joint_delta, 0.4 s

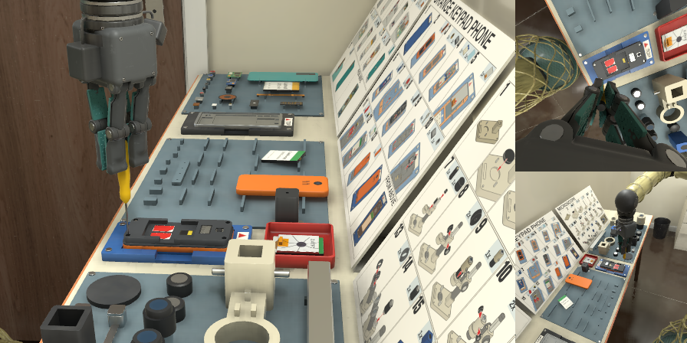R joints 92 54 83 134 -92 -85 30, 523 -156 128, -2 0 -100, 76 -65 -1, 6. Torso joints 673. Base. Camera 726 -852 404, -6 92 -39, 100 7 0

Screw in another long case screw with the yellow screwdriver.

R518500496503512499037494 T488 B500500500
